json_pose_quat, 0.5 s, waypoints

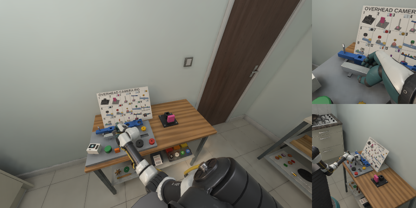R 628 -160 53, 40 45 -80, 89 -38 23, 36, tips 16 21 124, 21 72 126, 4 72 126, -12 73 122, -28 75 110. Base. Head -41 36. Camera 73 -60 710, 59 -53 -61, -66 -75 2
{"arm": {"position": [0.628, -0.160, 0.053], "rotation": [0.070, -0.774, -0.550, -0.307], "gripper": 0.036, "thumb": [0.016, 0.021, 0.124], "index": [0.021, 0.072, 0.126], "middle": [0.004, 0.072, 0.126], "ring": [-0.012, 0.073, 0.122], "little": [-0.028, 0.075, 0.110]}, "base": [0.000, 0.000, 0.000], "head": [-0.717, 0.629]}

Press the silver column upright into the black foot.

{"arm": {"rotation": [0.074, -0.774, -0.550, -0.306], "gripper": 0.008, "thumb": [0.015, 0.030, 0.124], "index": [0.021, 0.063, 0.126], "middle": [0.004, 0.061, 0.126], "ring": [-0.013, 0.061, 0.122], "little": [-0.027, 0.066, 0.110]}, "head": [-0.715, 0.629]}
